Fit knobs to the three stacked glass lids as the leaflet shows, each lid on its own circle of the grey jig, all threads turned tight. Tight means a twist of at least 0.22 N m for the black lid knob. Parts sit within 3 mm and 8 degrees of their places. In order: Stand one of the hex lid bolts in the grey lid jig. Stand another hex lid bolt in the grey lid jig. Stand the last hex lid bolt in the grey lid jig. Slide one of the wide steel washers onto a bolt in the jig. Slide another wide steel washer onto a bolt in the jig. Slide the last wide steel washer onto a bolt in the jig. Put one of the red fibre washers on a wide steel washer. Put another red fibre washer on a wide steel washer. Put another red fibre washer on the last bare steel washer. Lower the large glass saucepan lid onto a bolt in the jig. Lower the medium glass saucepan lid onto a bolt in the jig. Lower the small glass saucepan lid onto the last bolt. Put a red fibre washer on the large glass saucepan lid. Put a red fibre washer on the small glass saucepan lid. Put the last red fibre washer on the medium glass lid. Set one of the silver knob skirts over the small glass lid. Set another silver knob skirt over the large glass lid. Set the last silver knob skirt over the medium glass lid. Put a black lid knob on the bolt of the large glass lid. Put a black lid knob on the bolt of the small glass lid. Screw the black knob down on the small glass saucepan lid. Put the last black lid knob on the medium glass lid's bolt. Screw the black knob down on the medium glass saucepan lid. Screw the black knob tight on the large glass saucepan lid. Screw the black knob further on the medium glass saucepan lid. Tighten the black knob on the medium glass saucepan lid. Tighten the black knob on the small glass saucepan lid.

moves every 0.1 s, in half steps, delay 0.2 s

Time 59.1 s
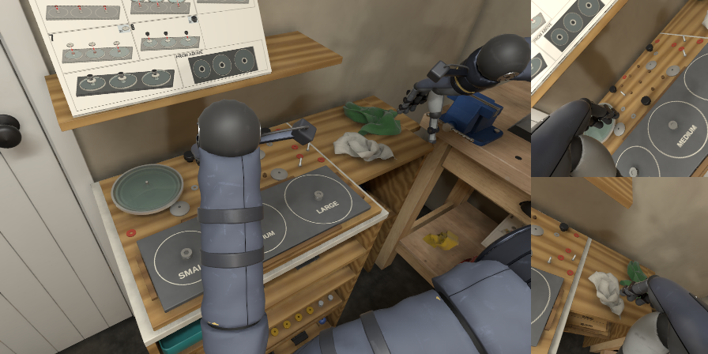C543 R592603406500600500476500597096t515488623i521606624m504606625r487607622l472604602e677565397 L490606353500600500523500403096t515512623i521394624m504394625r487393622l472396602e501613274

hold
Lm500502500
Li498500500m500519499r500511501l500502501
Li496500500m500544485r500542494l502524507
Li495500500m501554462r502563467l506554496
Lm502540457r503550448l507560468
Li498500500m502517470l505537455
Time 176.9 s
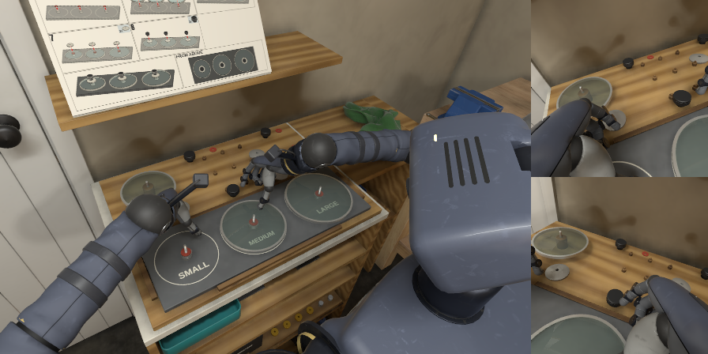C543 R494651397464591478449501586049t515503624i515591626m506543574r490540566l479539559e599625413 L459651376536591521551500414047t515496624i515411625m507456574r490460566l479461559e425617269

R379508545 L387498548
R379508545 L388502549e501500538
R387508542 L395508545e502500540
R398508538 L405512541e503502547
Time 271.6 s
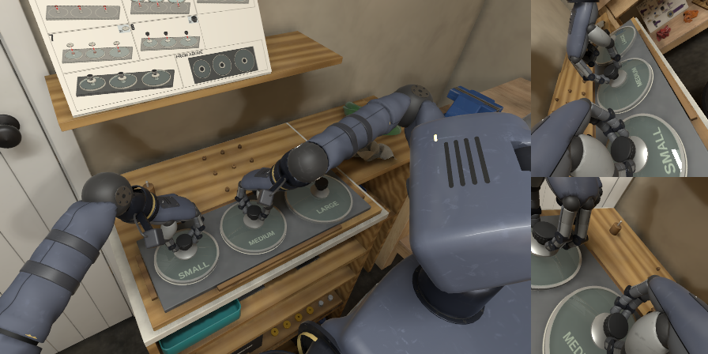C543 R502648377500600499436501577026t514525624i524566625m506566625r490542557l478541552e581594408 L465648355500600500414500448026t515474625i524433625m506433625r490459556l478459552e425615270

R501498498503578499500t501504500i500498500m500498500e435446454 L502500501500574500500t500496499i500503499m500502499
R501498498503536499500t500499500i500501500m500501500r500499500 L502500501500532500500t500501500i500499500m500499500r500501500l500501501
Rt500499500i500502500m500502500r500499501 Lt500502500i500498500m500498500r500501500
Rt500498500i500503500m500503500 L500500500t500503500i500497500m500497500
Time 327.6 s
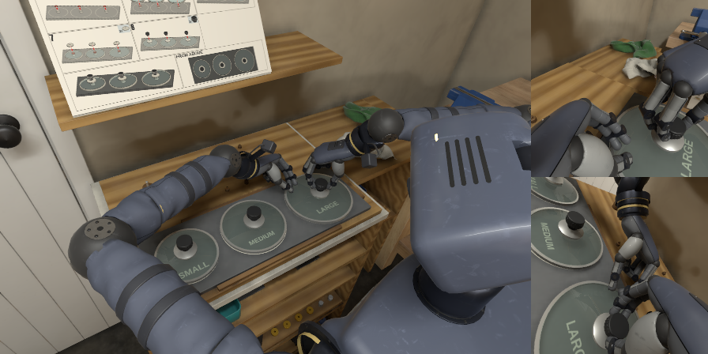C543 R544648402500600500407500536024t513527624i525565625m507567625r490543556l478542551e648598399 L526654406565574484475501403008t515465625i523442625m506441626r490460566l479461559e444611324

R499498502502518501500
R499498502502520501500 Lm500493502
R499498502500532500500
R499498502500548500500e473478512
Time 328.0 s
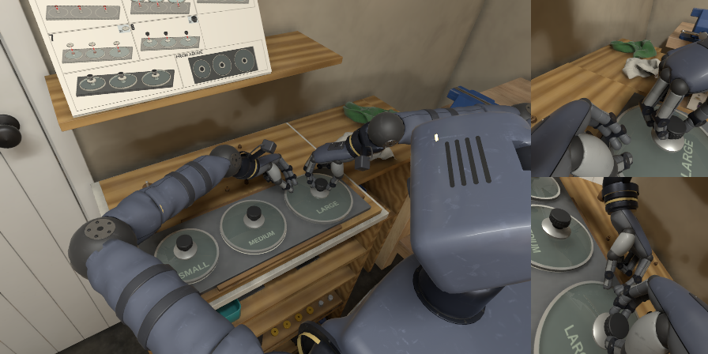C543 R545648402500600500413500549024t514527624i525565625m507567625r490543556l478542551e646598400 L526654406565574484475501403009t515465625i523442625m506441626r490460566l479461559e444611324

R500498500500556500500
R500498500500556500500 Lm500495503
R499498502500556500500
R501498503500556500500e441472515 Lm500496503
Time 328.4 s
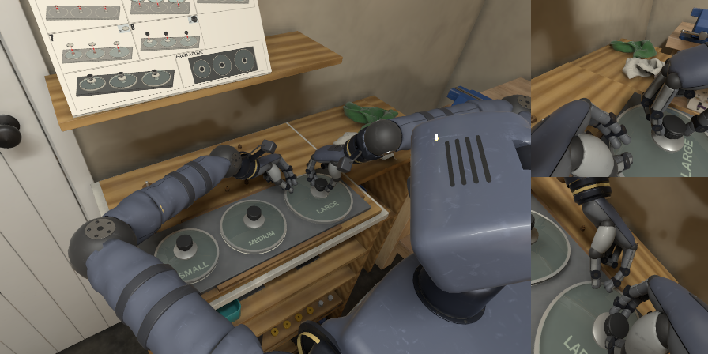C543 R544648402500600500432500574024t514527624i525565625m507567625r490543556l478542551e642594402 L526655406565574484475501403009t515465625i523442625m506439625r490460566l479461559e444611324

R502498501500550500500 Lm500496503
R500498500500544500500t510530488i496485495 Lm500497502
R501498503500540500500
R502498501500538500500e458478505
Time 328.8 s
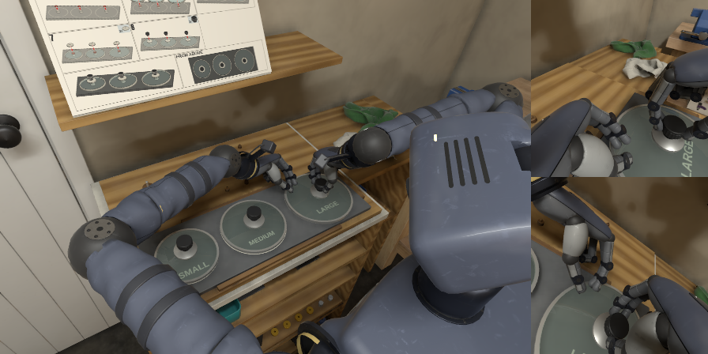C543 R544648402499600500467500595024t513527624i525565625m507568625r490543556l478542551e628589406 L525654406565574484475501403009t515465625i523442625m507440626r490460566l479461559e444611324

R502498501501526498500 Lm500498502
hold
Lm499499501
hold
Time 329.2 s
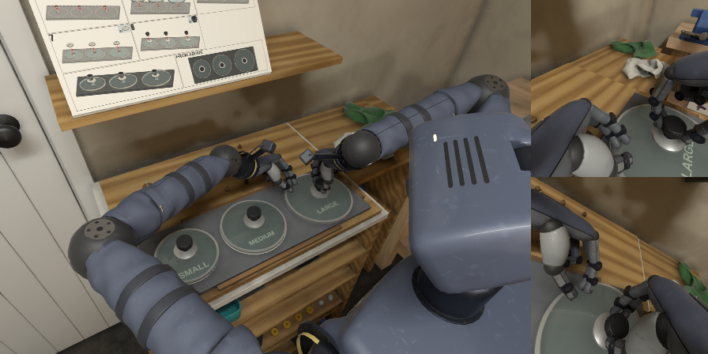C543 R544648402500600501484499599024t513527624i524565625m507568625r490543556l478542551e622586407 L525654406565574484475501403009t515465625i523442625m507440626r490460566l479461559e444611324

R502500501500500500500 Lm499499501
hold
Lm499500501
hold
Rt510527490i497486495m499485494
Rt505513497i499494499m499493498 Lm500501500
R502498501498504499500t500499500i500501500m500501500
Rt500498500i500502500m500502500
R502500501498500499500t500501500i499500500m500499500
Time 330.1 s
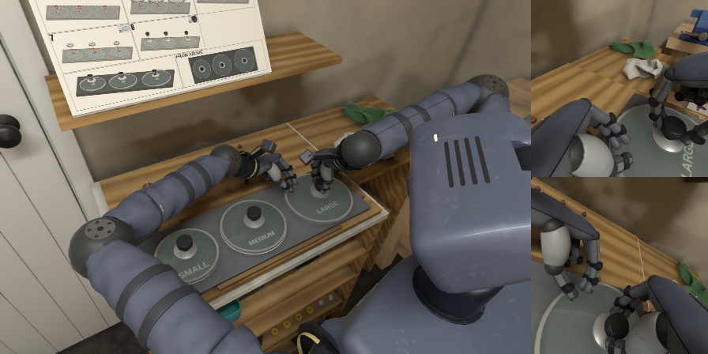C543 R544648402500600501484499599025t513527624i524566625m506568625r490543556l478542551e622586407 L526654406565574484475501403009t515465625i523442625m506440626r490460566l479461559e444611324

R502500501499468502500t501500500i499500500m500500499 Lm499501500
R500500500499426502500t500497500i500503500m500503500
R502500501500402500500t501495500i500506500m500506500r500498504l501498502e606542473
R504502502500398500500t501495500i500504500m500504501r500499504l501497503 Lm500501501
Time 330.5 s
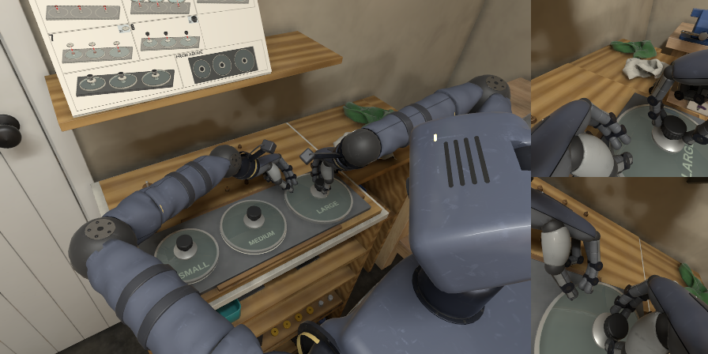C543 R544648402500600500470500595029t514524624i524568626m506569625r490543556l478542551e631590405 L526655406565574484475501403008t515465625i523442625m506441625r490460566l479461559e444611324

R500500500500402500500t501498500m500501500r500498507l500498505 Lm500500501
R500500500499408502500t501502500i499498500m500499500l500500506
R499498502499434502500t501506500i500494500m500494500r500499506l500500505
R499500502499470502500i500494500
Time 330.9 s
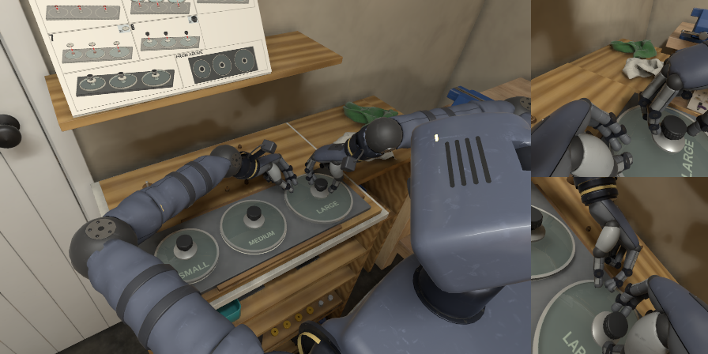C543 R545648402501600500414501551038t514520624i524572626m507574626r490540562l478539556e647598400 L526655406565574484475501403008t515465625i523442625m506443625r490460566l479461559e444611324

R498502499499492502500t500505500i500494500m500494500r500500502 Lm500498502
R500500500499498502500t500499500i500499500m500494500
R500500500m500494500
Rt501508498i499494498m500496498r500500499
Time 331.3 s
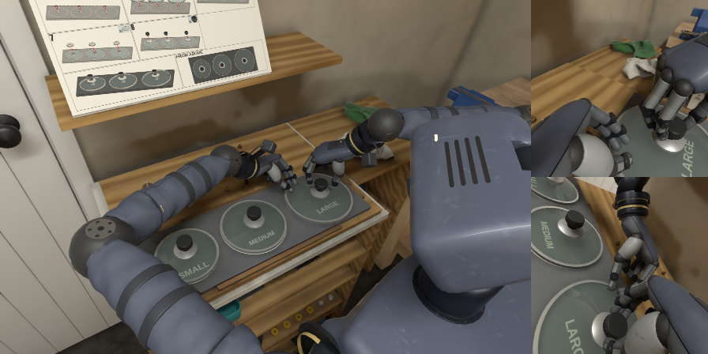C543 R545648402500600500405500532028t515524625i524567626m507568626r490540566l478539560e648599399 L526655406565574484475501403008t515465625i523442625m506442625r490460566l479461559e444611324

Rt502521495i498488497m499492496r500500497l501500498 Lm500498502
Rt503531489i498484495m499487493 Lm500497502
R502500501500510500500t502527492i498486496m499488495r500500497l501501497
R500500500500526500500i498485496m500487495r500500497e495488502
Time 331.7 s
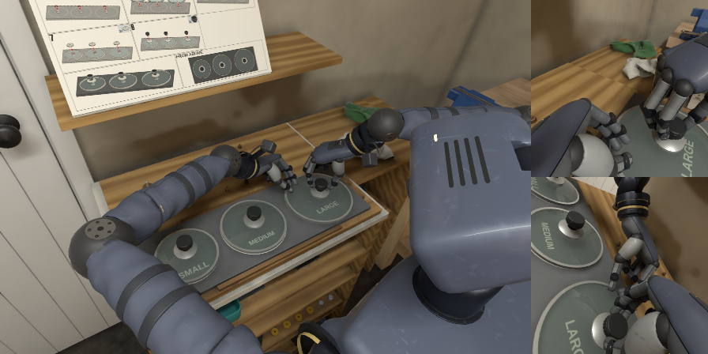C543 R545648402500600500405500532025t515526624i524566625m506566625r490540564l479539558e648599399 L526655406565574484476501403008t515465625i523442625m506443625r490460566l479461559e444611324

R500500500500536500500t502526491r500500497l501500498
R501500503500538500500t505529489i497484495m499485493r500500497l500500498 Lm500497502
R501500503500538500500t507530489m499484493r500500497l500500498
R501500503501540498500m499483493l500500498
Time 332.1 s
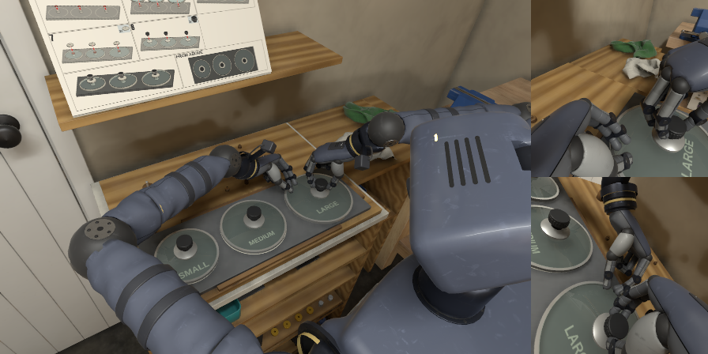C543 R544648401500600500415500552024t511527624i524565626m507567626r490540561l479540555e646597400 L525655406565574484476501403008t515465625i523442625m506442625r490460566l479461559e444611324

R503500503501542498500t510529490r500501498l500501498 Lm500497501
R505500504500542500500t512529489m498482492r500501498l500501498e470476509
R505500504500540500500
R505500504501540498500t514530489r500501499l500501499 Lm499500501
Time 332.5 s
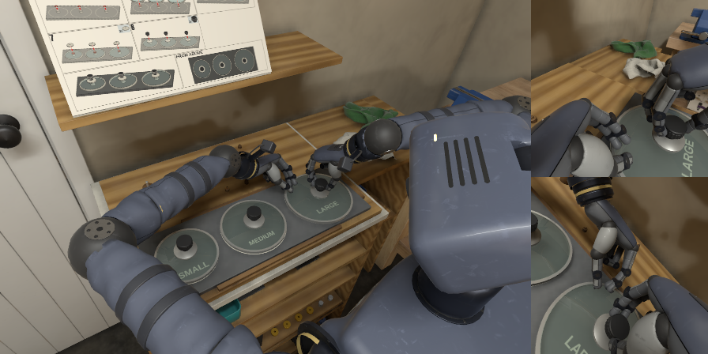C543 R544648401499600500433500574024t508527624i524564625m507568626r490540558l478541552e641594402 L525655406565574484476501403009t515465625i523442625m507440626r490460566l479461559e444611324

R505500504501542498500
R505500504501542498500 Lm499501501
R503500503499542497500t514530489r499501499l500501499
R505500502499542497500 Lm499501500
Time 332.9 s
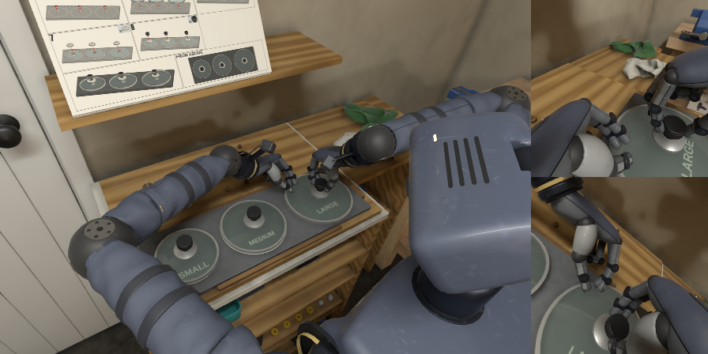C543 R544648402499600500456499590024t510527624i524564625m506567626r490541557l478541552e632590405 L525655406565574484476501403009t515465625i523442625m506440626r490460566l479461559e444611324

R505500502501532498500 Lm499502500
R504500502501518498500t515530489r500501500
hold
Rt516530488i496485494m500483493
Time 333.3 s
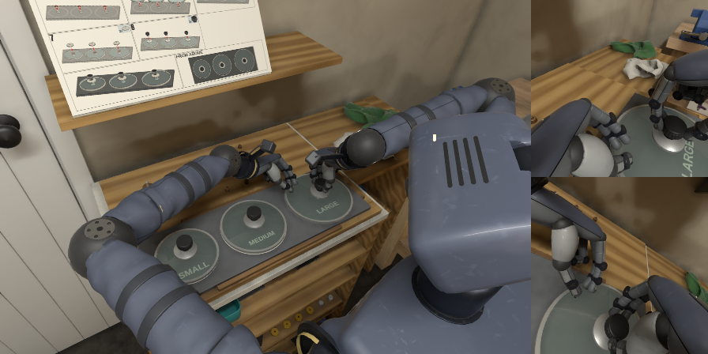C543 R544648402500600501475499597023t509527624i525564625m505567625r490542556l478542551e625587406 L525655406565574484475501403009t515465625i523442625m506441625r490460566l479461559e444611324

R502500501500500500500
Lm500501500
Rt517530488 Lm500502500
hold
Lm500501501
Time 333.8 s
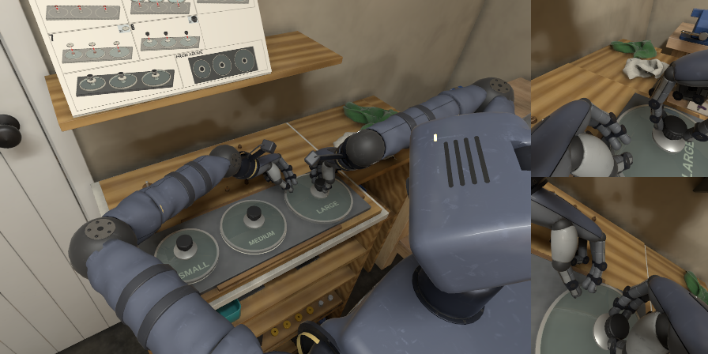C543 R544648402499600501474499597023t512527624i525564625m505567625r490543556l478542551e626588406 L526655406565574484476501403008t515465625i523442625m506442625r490460566l479461559e444611324

R500500500500500500500
hold
Lm500500501
hold
R502500501t511520494i497489497m500489496
R504500502498506499500t503505499i499497499m500497499 Lm500499501
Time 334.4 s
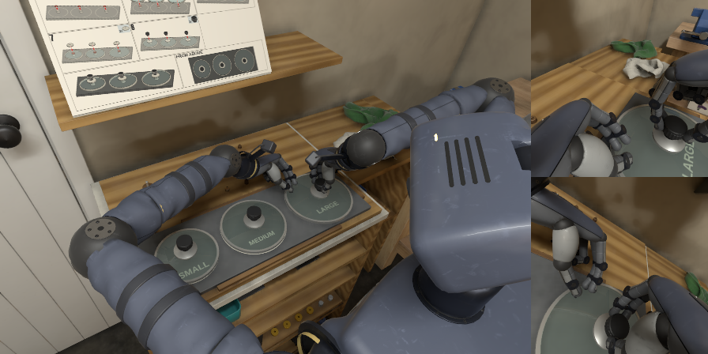C543 R544648402499600501473499596023t513527624i525564625m505567625r490543556l478542551e626588406 L525655406565574484476501403008t515465625i523442625m506442625r490460566l479461559e444611324

R505500502498508499500t500499500i500501500m500501500
Rt500498500i500502500m500502500
R504500502501490498500t501500500i499501500m500500499
R502500501498448499500t501499500i499501500m500501500 Lm500499501
R502500501498410499500t501494500i499505500m500505500r500499502l500499501
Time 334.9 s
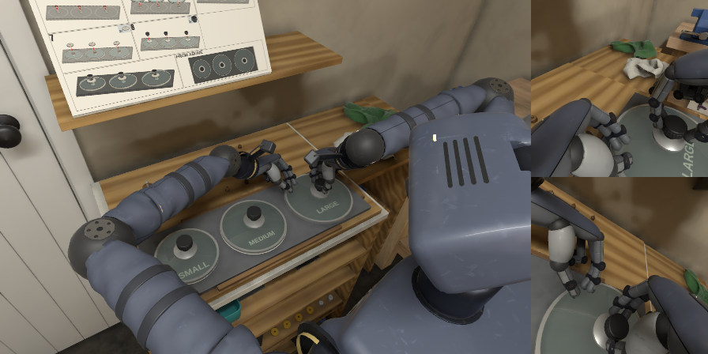C543 R544648402500600500475500597028t512525624i526567626m505569625r490543556l478542551e626588406 L525655406565574484476501403008t515465625i523442625m506442625r490460566l479461559e444611324

R504500502500400500500t502494500i499506499m501505500r500499504l501498505e595542468
R502500501501410503500t502504500i499494500m501495500r500498510l501497509 Lm500498502
R497498501501444503500t502506500i499495500m501495500l501498507 Lm500497502
Rm501495500r500499505 Lm500496502
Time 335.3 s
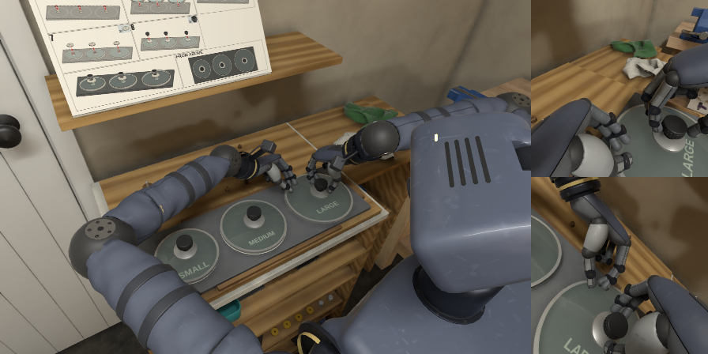C543 R545648402501600500425501566038t514520624i524572625m505573625r490541559l478541554e644596401 L526655406565574484476501403007t515465625i523442625m506443624r490460566l479461559e444611324

Rt500501500i500501499m500495500
Rt500499500m500495500 Lm500496502
Rt501505499i500495499m500498499
Rt502517496i499490498m500494497r500500497l500500498 Lm500496503
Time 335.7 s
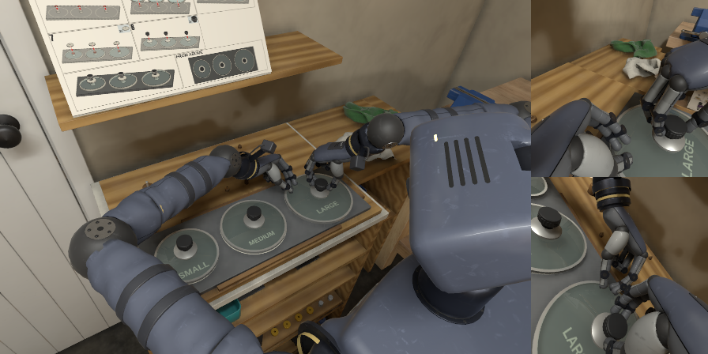C543 R545648402500600500415500553029t515524624i524568625m506566626r490540566l479539559e646597400 L526655406565574484475501403008t515465625i523442625m506443625r490460566l479461559e444611324

Rt502518495m500493496l501500497 Lm500495503
Rt502520494i498490497m500491496r500500497
R500500500500514500500t502521494i498489497r500500497l501501497
R500500500500528500500t502521494m499491496r500500497
R500500500500534500500t503522493i498488497m499490496r500500497l500500498 Lm500494503
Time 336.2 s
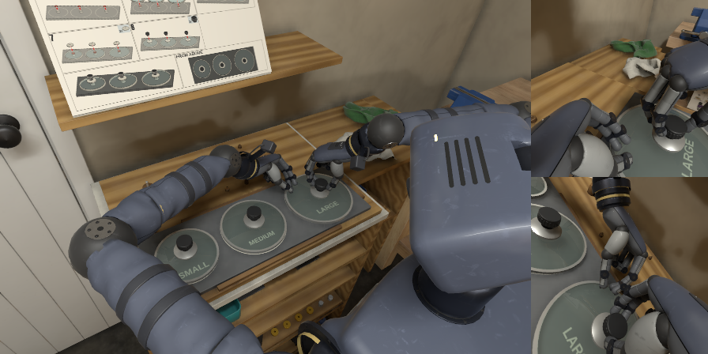C543 R545648402500600500416500554025t515526624i524566625m507566625r490540563l479539557e645597400 L525655406565574484476500403008t515465625i523442625m506443625r490460566l479461559e444611324

R500500500500536500500t505523493m499489496r500500497l500500498
R501500503500536500500t508526491i498487496m500487495l500500498e472478509
R501500503500536500500t510529490i498486496m499485494r500501497l500501498
R502500501500536500500l500501498
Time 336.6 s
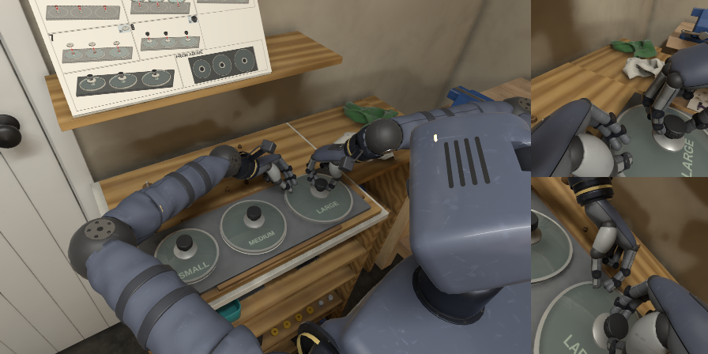C543 R544648402500600500431500573024t509527623i524565625m506566625r490540559l479540554e640594402 L525655406565574484476501403008t515465625i523442625m506442625r490460566l479461559e444611324

R501500503501536498500t513529490
R501500503501536498500 Lm499496502
R504500502500538500500t517529489r500502499l500501499
R504500502500538500500
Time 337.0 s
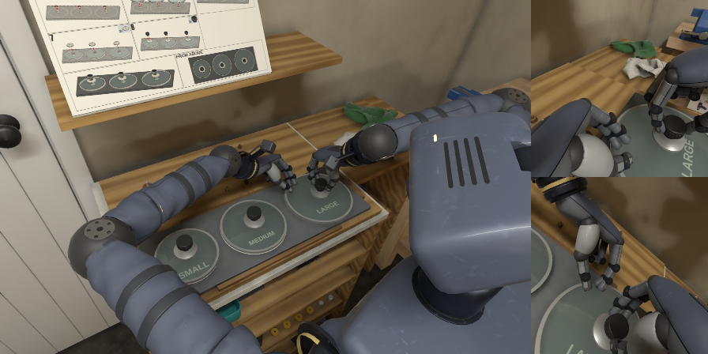C543 R544648402500600500452500587022t506528623i525563625m506567625r490541557l478541551e633590405 L525655406565574484476501403009t515465625i523442625m506440626r490460566l479461559e444611324

R504500502499536497500t519529489i496487495 Lm500497502
R501500503499524497500 Lm500498502
hold
R504500502t520529489r499501500
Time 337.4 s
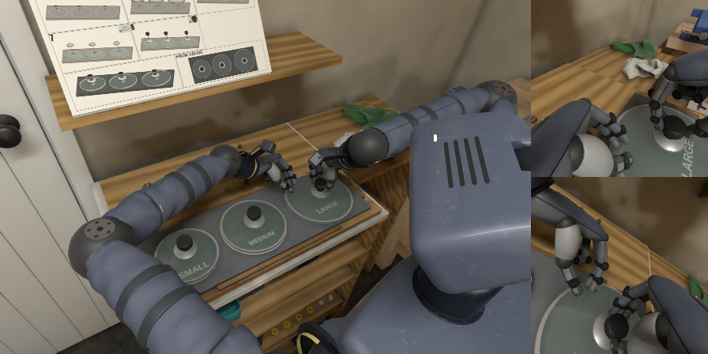C543 R544648402500600500474500597022t507528623i525564625m506567625r490542556l478542551e626588407 L525655406565574484476501403009t515465625i523442625m506440626r490460566l479461559e444611324

Lm500499501
Rt516522493i497489496m500488495
Rt505508499i499496499m500496499r501500500
R502500501500504500500t499499500i500501500m500501500r501499500 Lm500499501
